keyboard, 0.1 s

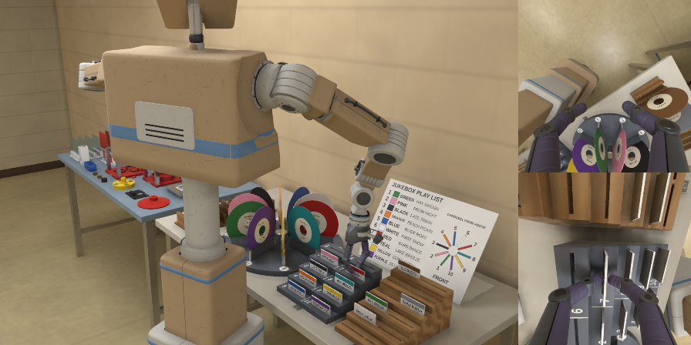R 284 771 1420, -4 100 -3, -81 -5 -59, 8, tips 0 -12 146, 0 12 146. L -363 569 1788, 0 100 -6, -3 6 100, 52, tips 0 34 146, 0 -34 146. Base. Camera 880, 0 31 95, 100 1 0

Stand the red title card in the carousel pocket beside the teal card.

R> r1 z2 thumb 0 -1 0
